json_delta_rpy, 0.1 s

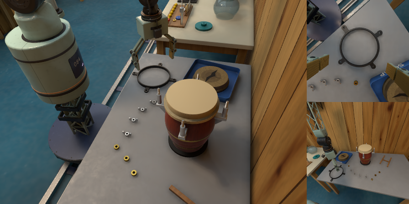R 526 38 800, 0 -1 -100, 84 55 0, 176. Base. Camera 678 -870 1470, -13 68 -72, 99 13 -7

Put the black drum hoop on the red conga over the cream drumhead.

{"arm": {"position": {"x": -0.1, "y": 0.7, "z": -11.0}}}
